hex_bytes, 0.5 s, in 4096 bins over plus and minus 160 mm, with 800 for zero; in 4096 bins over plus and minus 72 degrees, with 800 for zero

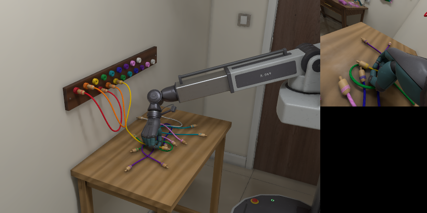R 0 783 1262, 25 96 -12, -44 0 -90, 0, tips 17 38 105, 20 54 104, 6 36 87, -9 31 78, -19 32 71. Base. Camera 784, 0 42 91, 100 -1 0

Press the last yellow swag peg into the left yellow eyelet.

A2894D7D7800800800FFA8098527C180C7BD7C98017EA7C68007F77D280A7F47D8800800800
